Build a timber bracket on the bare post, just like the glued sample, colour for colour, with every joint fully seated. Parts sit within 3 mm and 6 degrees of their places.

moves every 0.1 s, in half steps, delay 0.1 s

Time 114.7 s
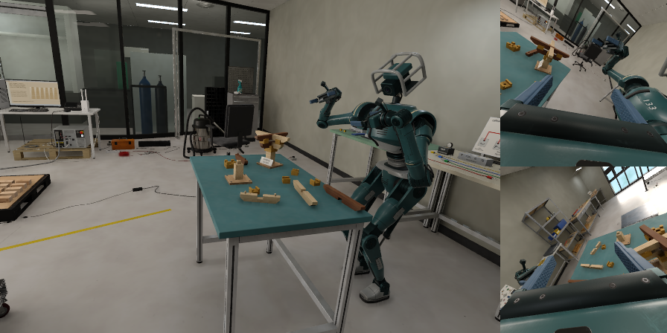C518 R603531676436513424435543562110e639575772 L634546588462516591584464541110e694601546

hold
B500498496
B500493485
B500485470
B499478456
B498473444
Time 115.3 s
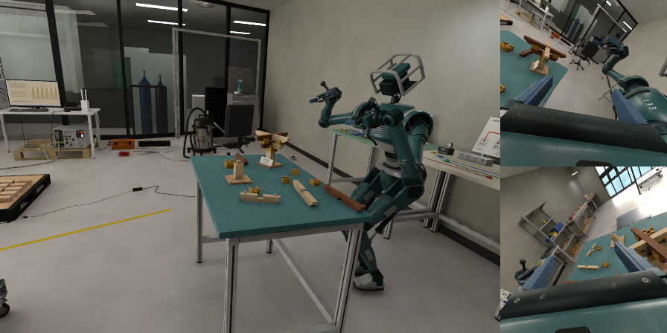C518 R603531690430513429440543567110e646575782 L628546599470515594587464534110e683601554

B498469436
B498467431
B498466430
B498467432
B498470438
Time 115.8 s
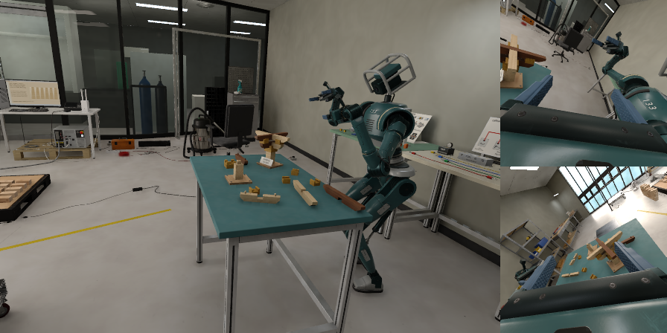C518 R611531734415513449458543580110e676575813 L613546641494516599593464512110e655601582

B498474447
B499480459
B500487473
B500495487
B502497494
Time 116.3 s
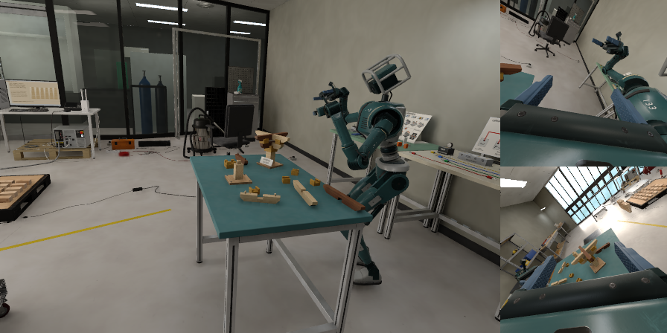C518 R620531757409513460469543585110e695575826 L609546664507516599593464499110e644601600

B506494493
B512488486
B517483478
B521478472
B525473466
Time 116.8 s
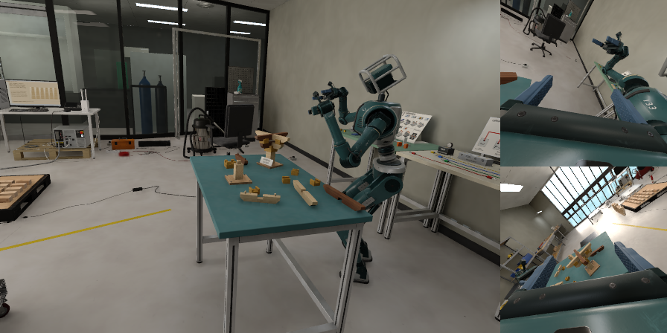C518 R619530767407513465474543586110e697575832 L604546675512515598593464495110e637601608

B529469462
B532466458
B534464455
B535462453
B535461452
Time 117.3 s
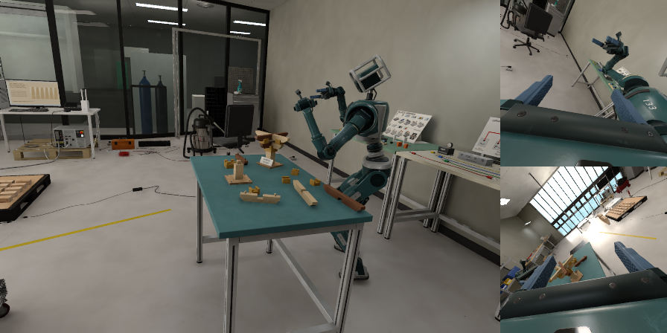C518 R620530802403513480487543589110e706575853 L591546713526515595591464481110e614601640

B536460451
B536461452
B535463454
B532465456
B530467459
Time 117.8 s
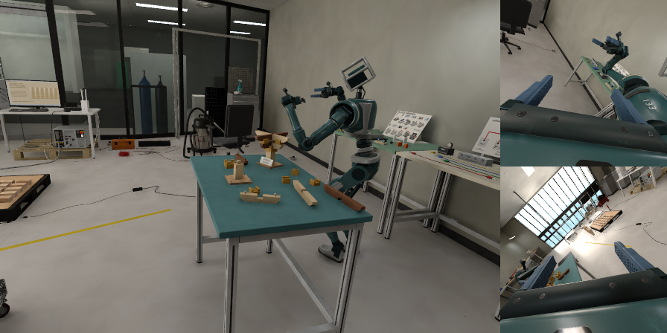C518 R629531846401513498504543590110e725575881 L583546764544516588586464463110e591601692

B527471464
B524475469
B519480474
B515485480
B510490487
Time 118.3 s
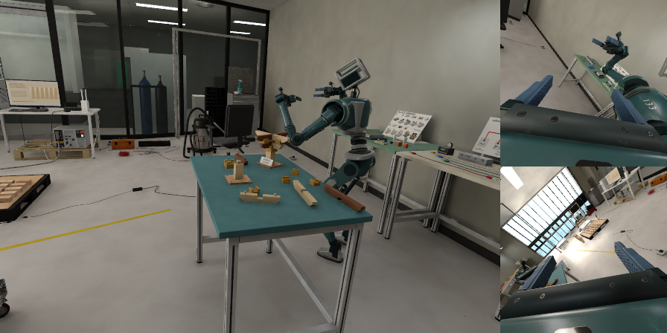C518 R638531870401513509514543589110e737575894 L583546793554516583581464454110e583601721

B505495494
B502498499
B504500503
B508499507
B513498510
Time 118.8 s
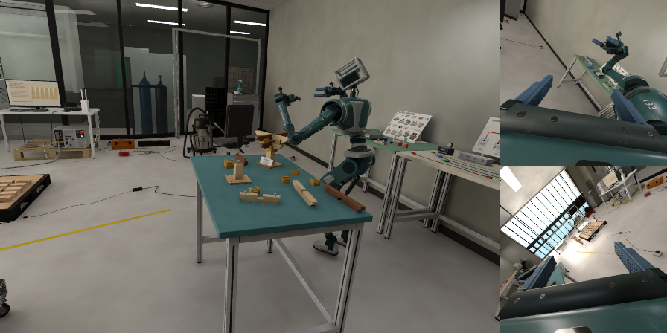C518 R637530872401513509514543589110e736575897 L582546796554515583581464454110e582601724

B517496512
B521496515
B525496518
B529495521
B533494524
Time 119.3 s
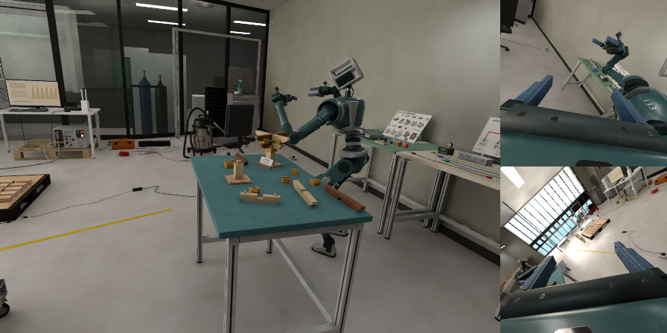C518 R623530878401513504509543590110e721575909 L574546799549515586584464459110e577601727

B537494527
B540494530
B543493532
B546493535
B550493537
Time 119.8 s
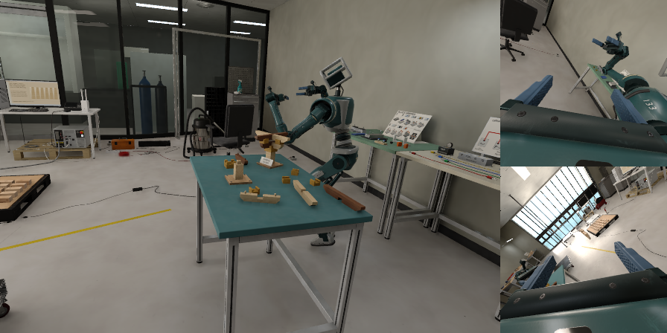C518 R598530887401513492499543590110e691575928 L557546802538516591588464469110e569601731

B553492539
B556491541
B559491544
B562491546
B564491547
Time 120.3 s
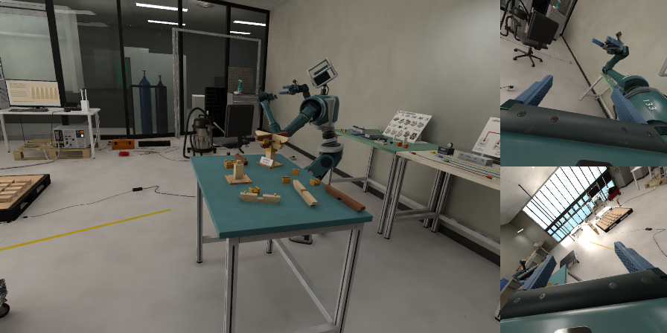C518 R561530894404513477484543589110e646575949 L534546804524516596592464483110e557601735

B566491548
B568491550
B570490552
B572490553
B573490554
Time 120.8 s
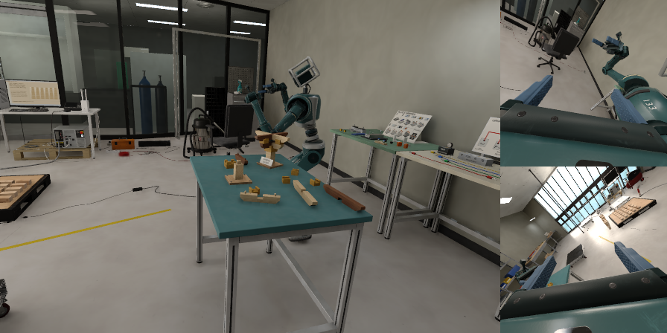C518 R515531895410513459468543584110e589575965 L506546802505516599593464501110e541601738

B574490555
B575490556
B576490556
B577490556
B577490557
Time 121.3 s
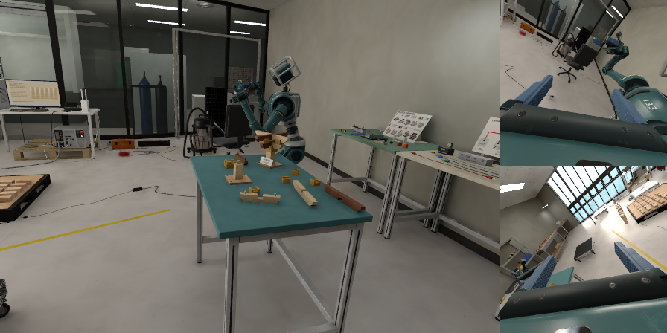C518 R466531886420513442451543576110e524575970 L476546793485516598591464520110e524601738

B577490557
B577489557
B577489556
B576490556
B575490556
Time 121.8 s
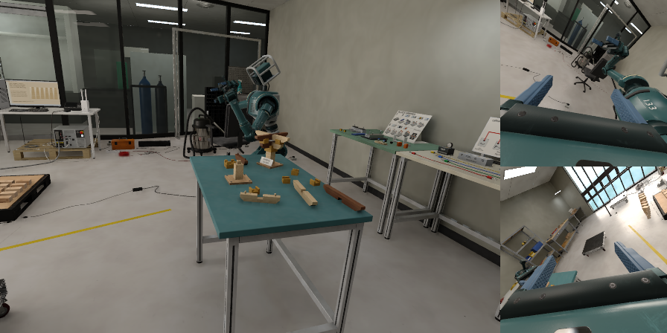C518 R419531867434513426437543564110e458575961 L448546777465516592585464538110e506601734

B574490555
B573490554
B571490552
B569490551
B568491550
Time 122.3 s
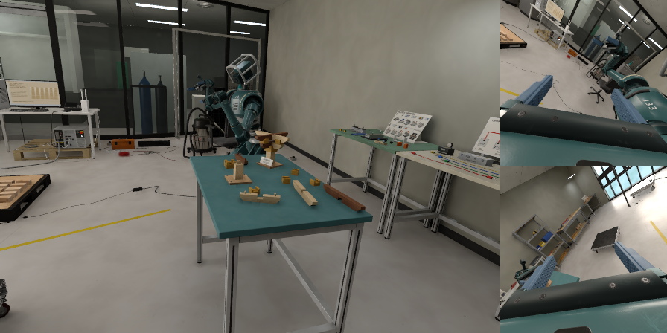C518 R380531839450513415425543550110e399575940 L426546758447516584576464554110e491601727

B566491549
B564491547
B561491545
B558491543
B555492541
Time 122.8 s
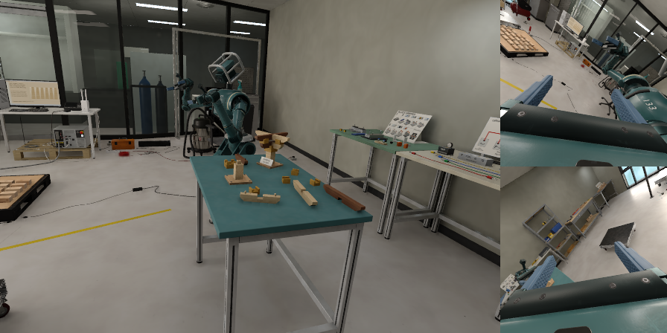C518 R350531810465513407418543537110e352575912 L410546738434516573565464567110e480601718

B552492539
B550493537
B547493534
B543493532
B539493529
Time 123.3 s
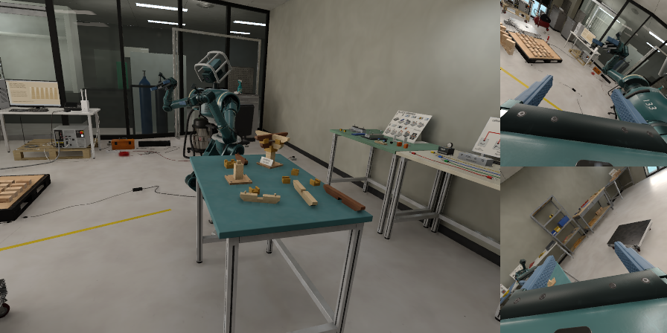C518 R331531784478513403413543526110e320575886 L400546720425516564556464575110e472601710

B535494527
B532495524
B528496521
B524496518
B520496515
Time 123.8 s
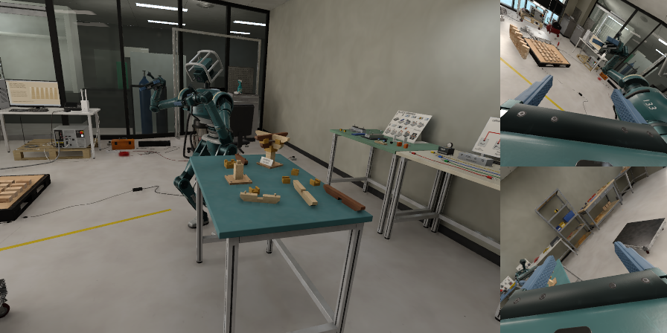C518 R321531766486513402412543518110e301575866 L395546708419516557549464579110e467601705

B516497512
B512498509
B508499506
B504499503
hold
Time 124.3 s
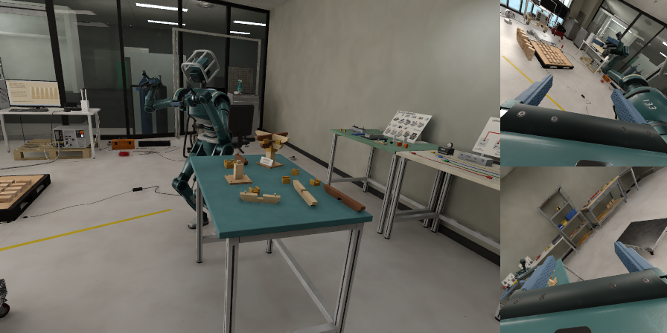C518 R318531760489513401411543515110e295575859 L393546704418516555547464581110e466601703

hold
hold
hold
hold
B501499502
B502498505
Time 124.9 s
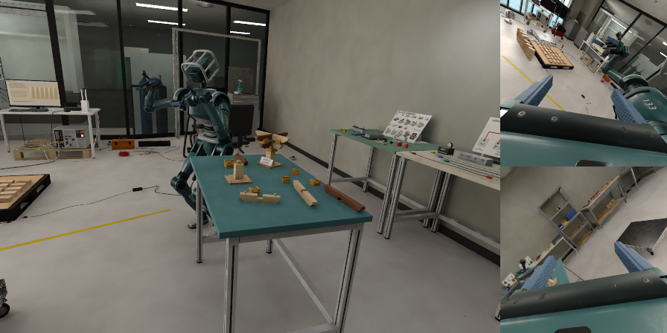C518 R318530760489513401411543515110e294575859 L393546704418516555547464581110e466601703

B505495510
B507493515
B510490521
B512488526
B515486530
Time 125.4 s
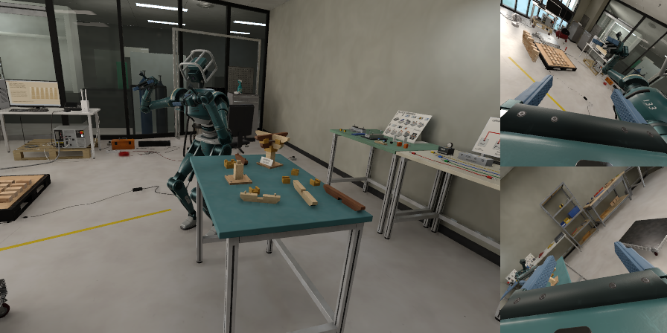C518 R316530753496513401410543510110e286575851 L394546703414515549542464584110e467601706

B517484535
B519482539
B521480544
B523479548
B525477553
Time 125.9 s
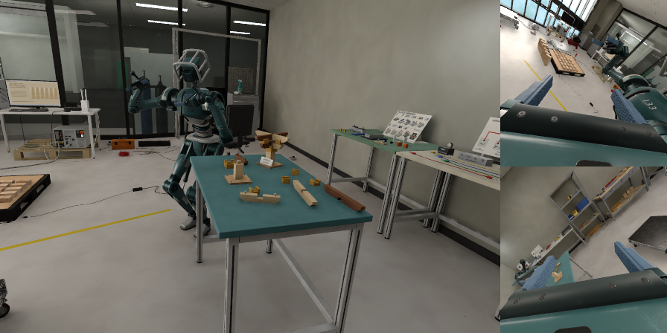C518 R311530737510513401410543496110e267575829 L397546699408516536529464589110e468601713

B527475556
B529473560
B531472564
B533471567
B535469570
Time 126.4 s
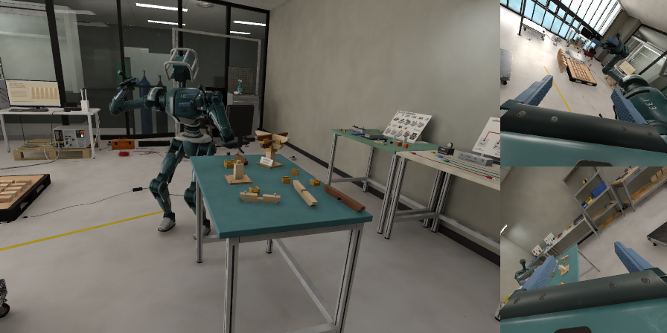C518 R310530712532513406413543476110e246575792 L402546694402515514508464593110e468601724

B536468573
B537467576
B539466579
B540465581
B541464582
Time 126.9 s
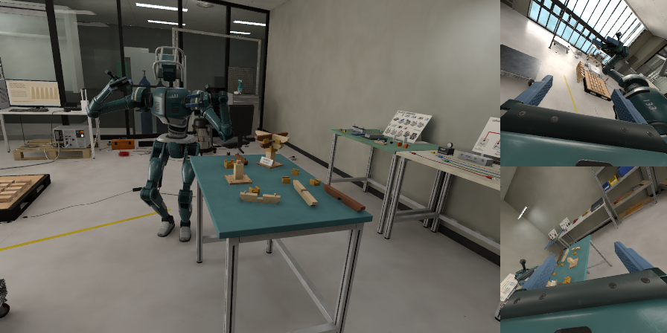C518 R316530681558513419423543452110e232575740 L409546690402516486481464591110e464601737

B542463584
B543463586
B543463587
B543463587
B544462588
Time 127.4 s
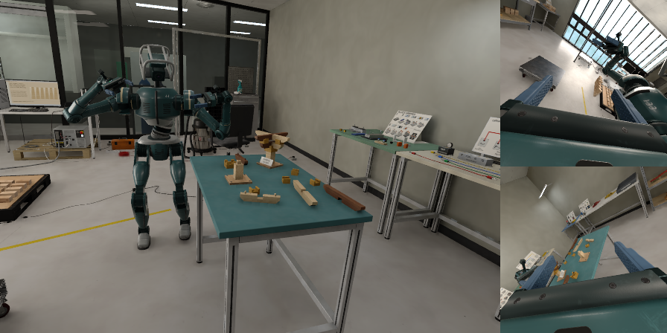C518 R331531653578513439440543433110e233575692 L418546688410516459456464582110e458601747

B544462588
B544462588
B543462588
B543463587
B543463586
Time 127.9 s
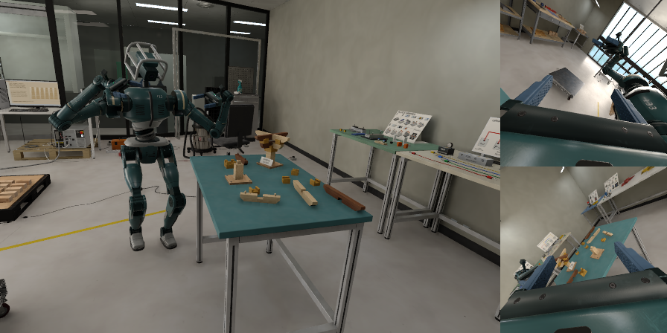C518 R359530625595513470468543416110e257575622 L428546689430516430430464562110e444601759

B542463585
B541464584
B541465582
B540465580
B538466577
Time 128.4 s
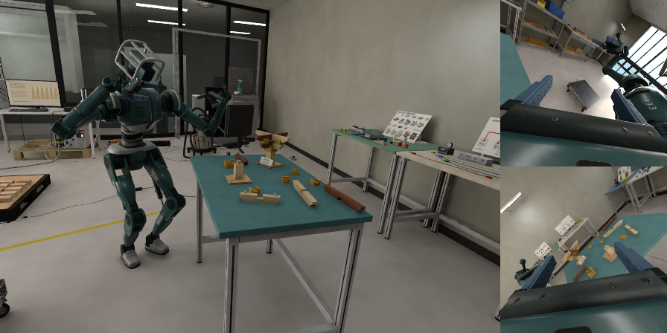C518 R391531611599513500495543410110e294575577 L437546692455515412414464537110e431601764

B536467574
B535469572
B534470569
B533471566
B530472562
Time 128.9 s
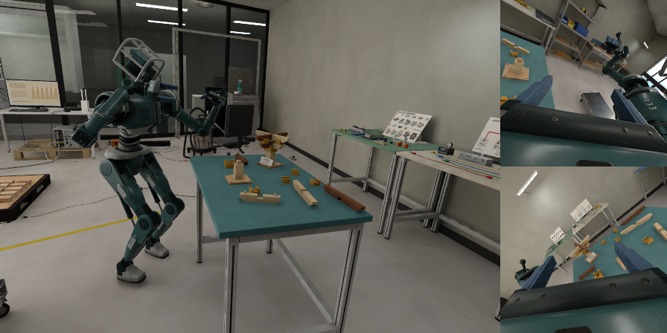C518 R420531607596513526518543412110e336575549 L443546697479516403408464514110e418601765

B528474559
B526476555
B525478551
B523479546
B520481542
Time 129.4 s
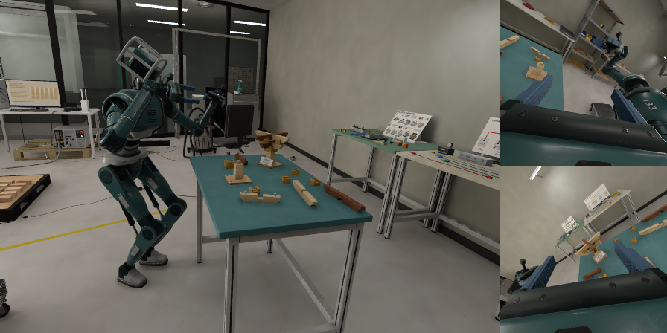C518 R442531609589513545536543417110e371575535 L447546702499516401407464495110e409601764

B517483537
B515485533
B513487528
B511489523
B509492518
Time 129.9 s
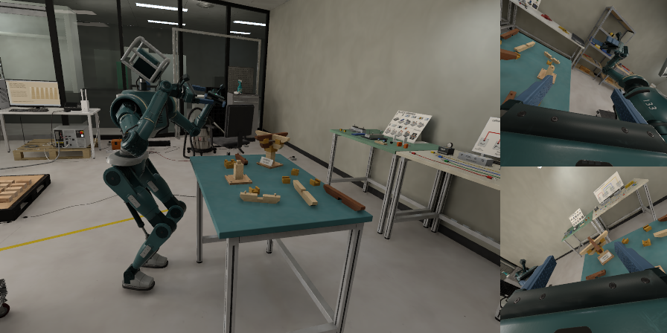C518 R454531612583513555545543422110e392575530 L449546705510516402408464485110e403601762

B506494513
B504496508
hold
hold
hold
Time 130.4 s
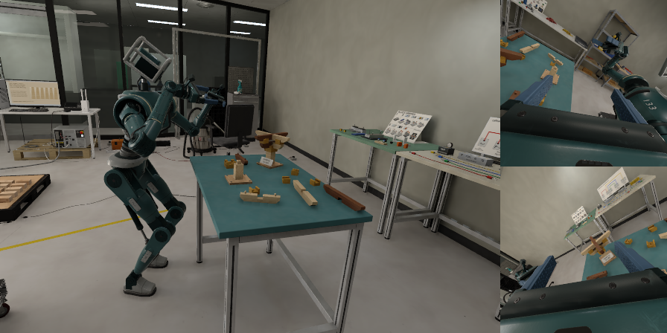C518 R457531613581513557547543423110e397575530 L449546706513516402408464482110e402601762

hold
hold
L507522488504500498474
L516546475508500496500
L525566461512498494500
L531580453516498492500
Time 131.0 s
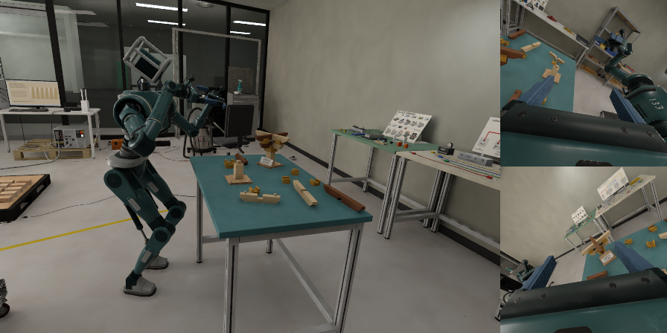C518 R457531613581513557547543423110e397575530 L451552703513519403408467481096e401604760

L533588450519498492500
L533590450519498492500
L533590450519498492500e495526474
L534592448519498492500
L534590448519498492500
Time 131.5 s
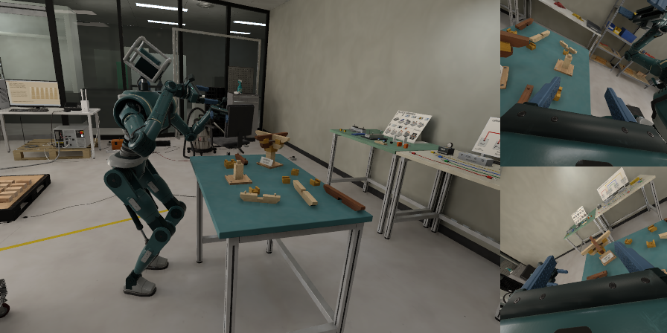C518 R457530613581513557547543423110e397575530 L460576689517533407406478475084e399611753

L533590450519498494500
L533590450519498494500
L535590451519498492500
L535590451519498492500e505518466
L535590451518498493500e508518463
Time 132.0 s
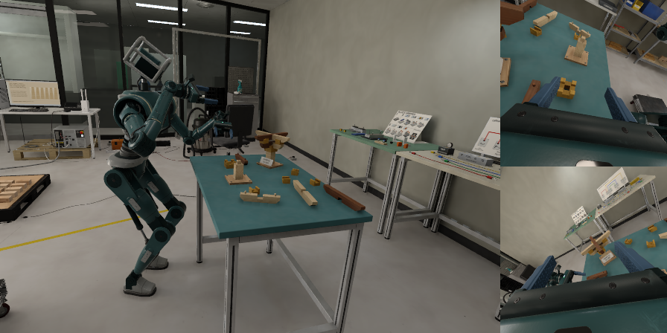C518 R457530613581513557547543423110e397575530 L469600675520548414405489471084e400615746

L533586453519498494500e509514464
L531582456518498493500
L525568464515498494500
L519550472511498496500
L512528484507498498500
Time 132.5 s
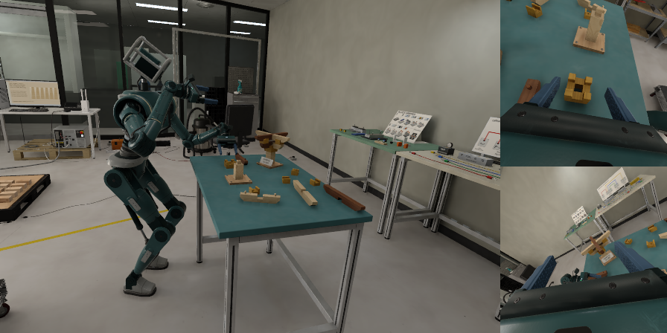C518 R457531613581513557547543423110e397575530 L476620664524558422405498470084e402618739

L505512494
L501504498
hold
L500500500
hold
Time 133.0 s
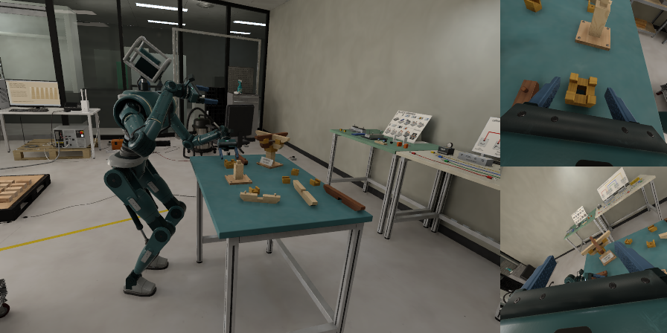C518 R457531613581513557547543423110e397575530 L477624662525560424405500469084e403618738

L500502500500500500487
L503516492
L506530482502498501500
L506536479
L505532484
L503526490
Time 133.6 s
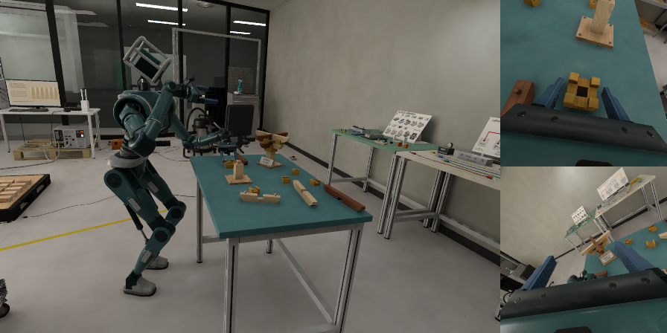C518 R457531613581513557547543423110e397575530 L478630659525561424405500468071e402619735

L502520494
L501512496
hold
L500500500
L500500500500500500460
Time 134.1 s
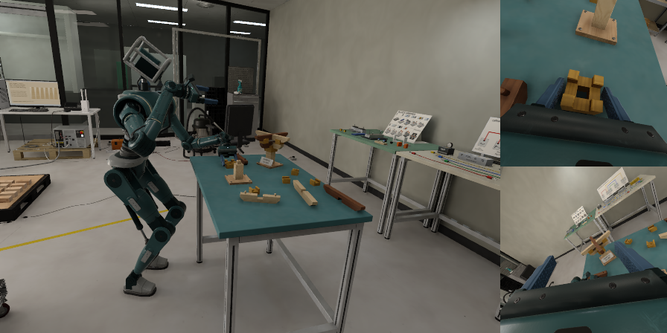C518 R457530613581513557547543423110e397575530 L478633658525561425405500468071e402620734

L500500500500500500460
L502500501500500500460
L500500500500500500460
L500500500500500500490
L500500500500500500490
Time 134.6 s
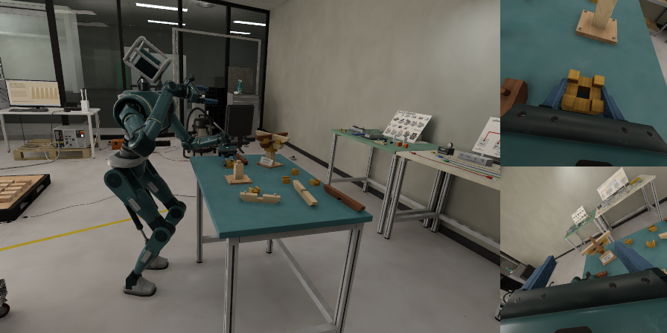C518 R457531613581513557547543423110e397575530 L479633658525561425405500468058e402620734

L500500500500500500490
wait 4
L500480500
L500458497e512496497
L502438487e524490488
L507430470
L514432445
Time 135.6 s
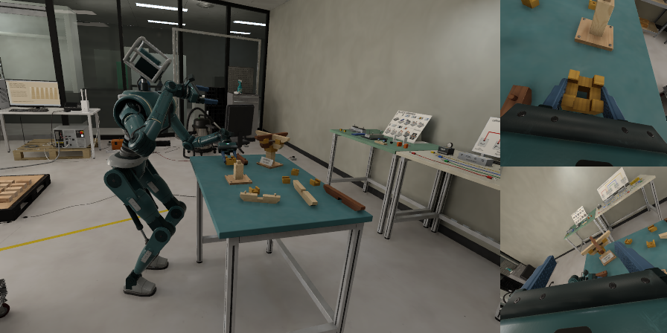C518 R457530613581513557547543423110e397575530 L479624656525560425405500468058e407618732

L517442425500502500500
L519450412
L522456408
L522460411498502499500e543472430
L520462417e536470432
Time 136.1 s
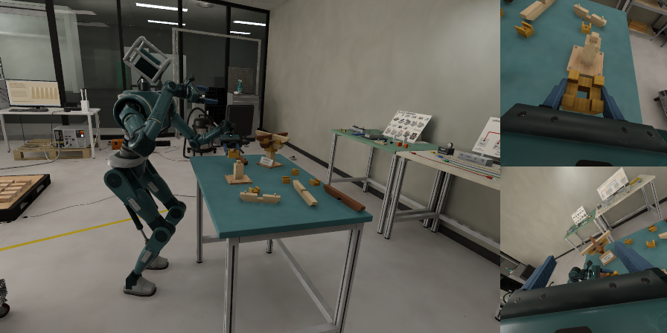C518 R457531613581513557547543423110e397575530 L484610635524561424405500469058e420610716

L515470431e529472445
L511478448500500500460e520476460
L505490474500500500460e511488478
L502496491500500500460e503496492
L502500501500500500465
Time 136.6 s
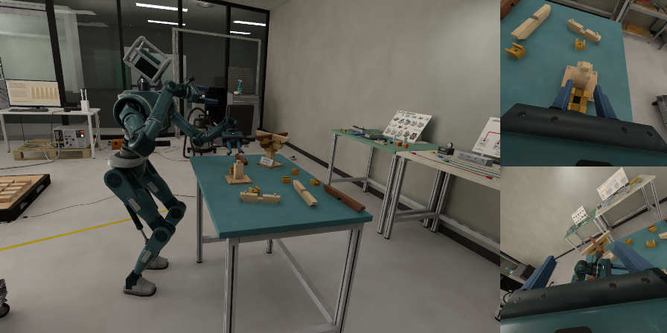C518 R457531613581513557547543423110e397575530 L487604621523561424405500470030e425606707

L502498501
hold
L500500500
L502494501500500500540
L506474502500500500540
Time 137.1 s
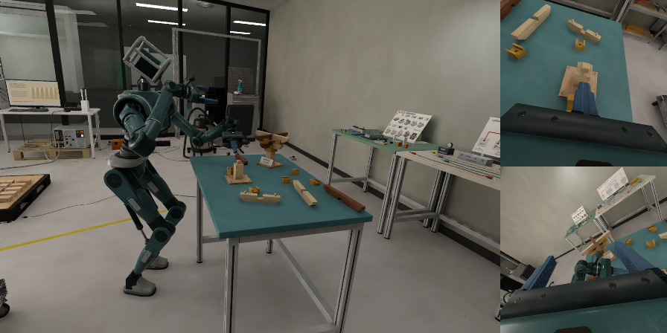C518 R457530613581513557547543423110e397575530 L487604621523561424404500470000e425605707

L515456504500500500540
L527458508500500500540
L534466511500500500540
L538460513500500500540
L533444510500500500540
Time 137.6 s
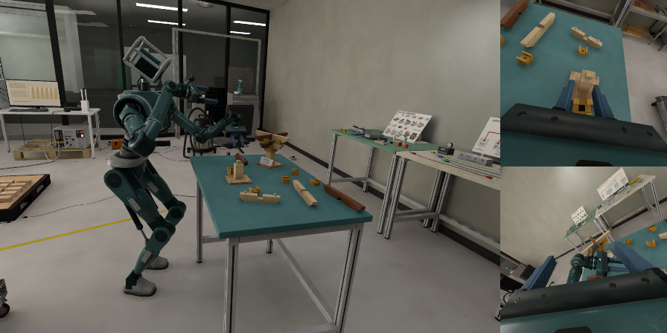C518 R457531613581513557547543423110e397575530 L493594623523561424404499470042e431597706

L522420507500500500537
L510402503e529442485
L500396500e525442484
L488406499498500499500e518452489
L472426494492498497500
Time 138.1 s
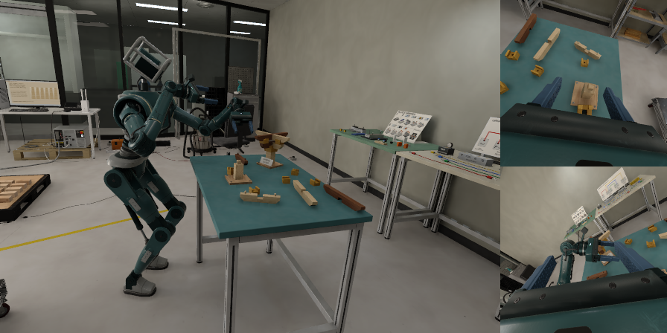C518 R457530613581513557547543423110e397575530 L497571624523561424404499470084e438582703

L457450490485494496500
L442472487478490493500
L435484486472488491500
L438502486472488491500
L447520487476490492500e450580500
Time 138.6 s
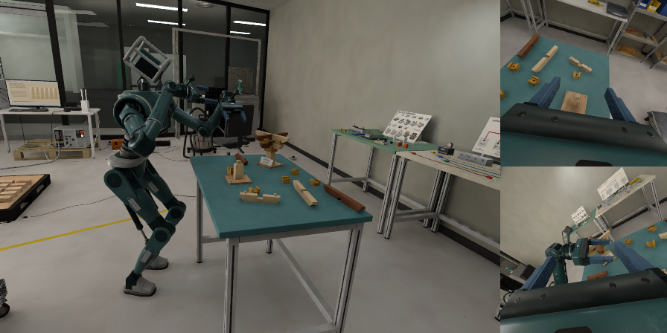C518 R457530613581513557547543423110e397575530 L484561621533544417407499463084e432595705

L457548490484494495500e445578503
L468574493490498497500e442572511
L482596497e442566521
L493606500e443558522
L500610500
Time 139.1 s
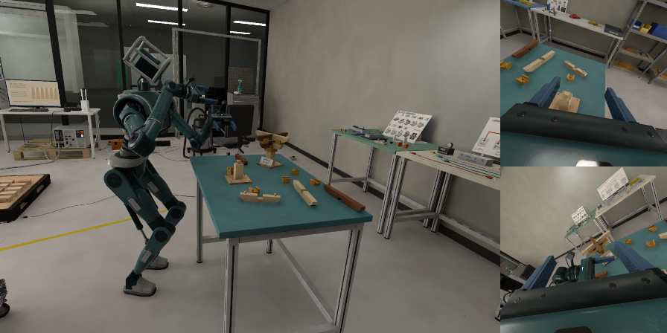C518 R457530613581513557547543423110e397575530 L475579619538534414409498459084e417613708

L502612501
L500612500
L502610501
L509598504
L520580510
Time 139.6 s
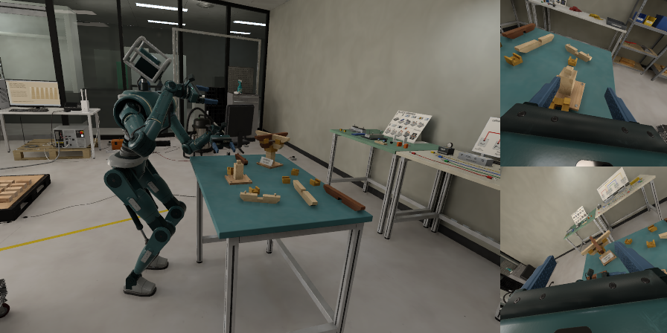C518 R457531613581513557547543423110e397575530 L475608620537534414408498460084e405622714

L530552513
L536530515
L540520517501498498500
L532518517
L520514510500500500500
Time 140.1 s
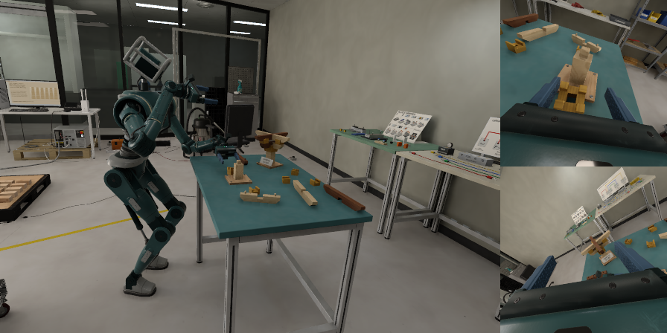C518 R457530613581513557547543423110e397575530 L483619623538534414409498459084e407621716

L508508503
L500504500
hold
hold
hold
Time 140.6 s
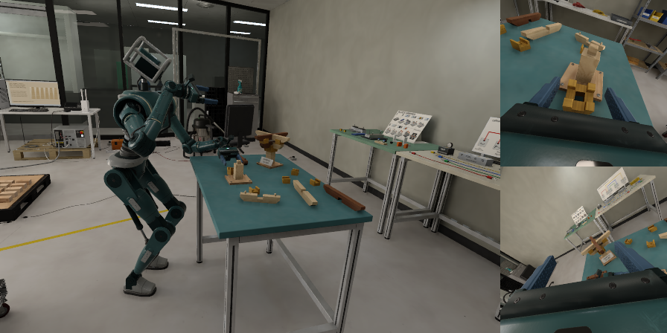C518 R457530613581513557547543423110e397575530 L485621624538534414409498459084e407621716

L504516491503500502487
L506532482505498504500e501500478
L506536482505498504500e500502477
L505532486503500502500e500502483
L504526491
